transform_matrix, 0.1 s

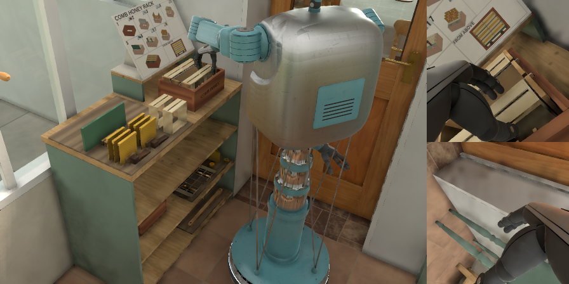R 60 -292 609, -85 -6 -52, 23 -93 -27, 96, tips 15 -12 123, 21 106 124, 4 106 125. L 618 121 928, 3 0 -100, -82 -58 -3, 54, tips 15 -12 125, 24 -81 126, 7 -81 125. Base. Camera -1067 863 1822, 74 -35 -58, -41 -91 3
right matrix: 0.471 0.233 -0.851 0.060 0.353 -0.934 -0.060 -0.292 -0.809 -0.272 -0.522 0.609; gripper: 0.096; thumb: 0.015 -0.012 0.123; index: 0.021 0.106 0.124; middle: 0.004 0.106 0.125
left matrix: 0.576 -0.817 0.032 0.618 -0.818 -0.576 0.004 0.121 0.015 -0.028 -0.999 0.928; gripper: 0.054; thumb: 0.015 -0.012 0.125; index: 0.024 -0.081 0.126; middle: 0.007 -0.081 0.125
base: 0.000 0.000 0.000

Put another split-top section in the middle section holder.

right matrix: 0.470 0.233 -0.851 0.060 0.353 -0.934 -0.060 -0.292 -0.809 -0.272 -0.521 0.609
left matrix: 0.576 -0.817 0.031 0.614 -0.818 -0.576 0.004 0.126 0.015 -0.028 -0.999 0.935; middle: 0.007 -0.082 0.125
